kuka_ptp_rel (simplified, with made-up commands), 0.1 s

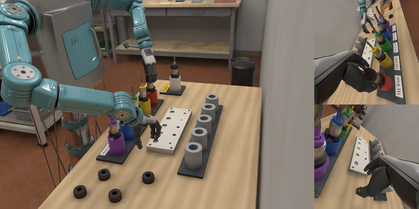R joints 60 50 -87 86 97 -36 -43, 459 -210 94, 0 1 -100, 42 91 1, 55, tips 15 12 124, 24 82 125, 7 82 126. L joints 59 72 -93 131 43 -37 25, 323 205 155, 0 0 -100, -66 75 0, 52, tips 15 -13 125, 23 -81 125, 6 -80 126. Torso joints 477. Base. Camera 805 -1008 702, -31 83 -47, 95 32 -6

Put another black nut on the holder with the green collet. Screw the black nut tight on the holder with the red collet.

R: PTP_REL {A1 -1.64, A2 -0.76, A3 2.56, A4 -5.60, A5 4.12, A6 -2.72, A7 -8.07}
R: GRIP(55.7)
L: GRIP(52.7)
